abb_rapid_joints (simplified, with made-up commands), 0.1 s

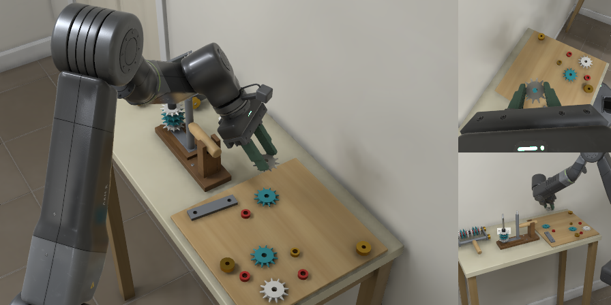R joints -17 43 85 -38 62 -64, 616 -10 148, 12 -53 -84, -97 -22 0, 37. Torso joints 492. Camera -207 -527 1102, 58 43 -70, 59 -80 0
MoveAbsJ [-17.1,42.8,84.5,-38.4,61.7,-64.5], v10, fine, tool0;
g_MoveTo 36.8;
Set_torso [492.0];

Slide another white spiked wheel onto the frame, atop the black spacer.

MoveAbsJ [-21.5,42.6,79.9,-36.4,66.7,-66.0], v400, fine, tool0;
g_MoveTo 27.1;
